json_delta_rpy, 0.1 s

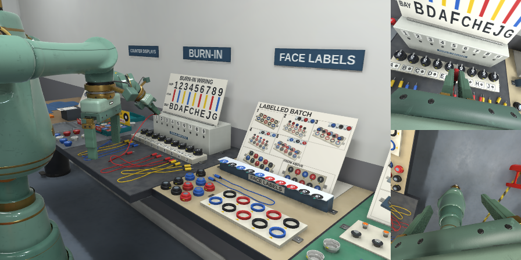R 284 -369 281, -1 0 -100, -54 -84 0, 110. L 578 298 200, 65 26 -71, 37 -93 -1, 11. Base. Camera 228 -1131 528, 34 90 -28, 93 -36 -1

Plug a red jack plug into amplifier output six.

{"left": {"position": {"x": 23.4, "y": 1.9, "z": -20.7}, "grip": 0.00}}
